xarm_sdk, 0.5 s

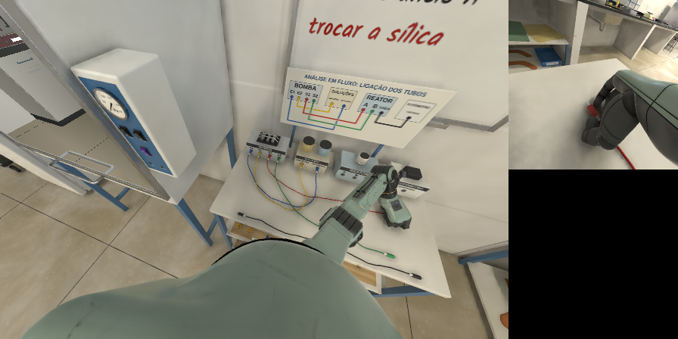R 607 -468 -3, 17 -24 -95, -81 -59 0, 14, tips 22 33 128, 23 79 130, 8 53 89, -13 48 80. Base. Camera 101 26 756, 58 21 -79, 34 -94 0
arm.set_servo_cartesian([607.0, -467.5, -2.6, 179.8, -17.4, -53.8])
arm.set_gripper_position(101)
arm.move_thumb(22.3, 32.8, 128.3)
arm.move_index(23.2, 78.7, 130.4)
arm.move_middle(8.2, 52.6, 89.2)
arm.move_ring(-13.5, 48.0, 79.6)
base.move(0.0, 0.0, 0.0)

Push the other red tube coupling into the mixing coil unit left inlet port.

arm.set_servo_cartesian([606.3, -467.0, -5.0, 179.8, -17.3, -53.7])
arm.set_gripper_position(30)
arm.move_thumb(22.6, 37.7, 128.7)
arm.move_index(24.3, 69.2, 130.6)
arm.move_middle(7.4, 52.7, 89.1)
arm.move_ring(-13.4, 48.0, 79.7)
base.move(0.1, 0.0, 0.0)
